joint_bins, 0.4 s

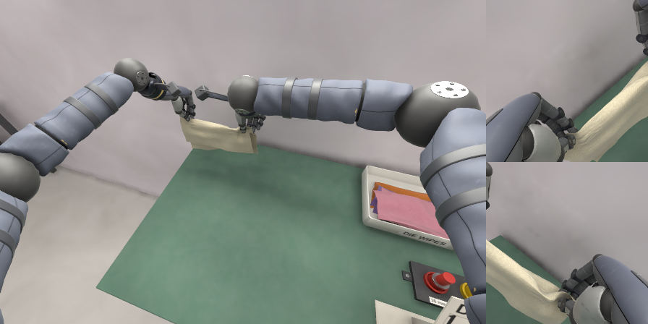R joints 93 14 -100 83 53 -75 91, 645 -5 236, 7 4 -100, 97 -21 6, 0, tips 16 45 122, 21 58 126, 3 55 125, -13 49 121, -27 51 109. L joints 73 34 -64 70 73 -59 3, 706 177 233, 2 -9 -100, -88 47 -6, 0, tips 16 -46 122, 23 -56 126, 4 -54 124, -13 -49 121, -27 -50 109. Torso joints 801. Base. Head 0 48. Camera 130 -2 661, 67 0 -74, 0 -100 0

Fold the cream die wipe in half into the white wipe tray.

128 128 128 128 128 128 128 0 128 128 128 128 128 128 128 128 128 128 128 128 128 128 128 128 128 128 128 128 128 128 0 128 128 128 128 128 128 128 128 128 128 128 128 128 128 128 128 126 128 152 128 128
